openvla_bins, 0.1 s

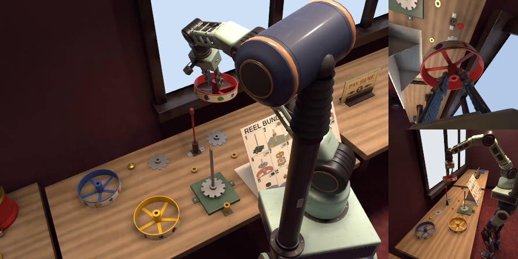R 80 -185 1401, 27 45 85, -83 -34 45, 29. Base. Camera 1166, -7 -73 -68

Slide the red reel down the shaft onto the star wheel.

125 131 122 130 139 138 0 128 128 128
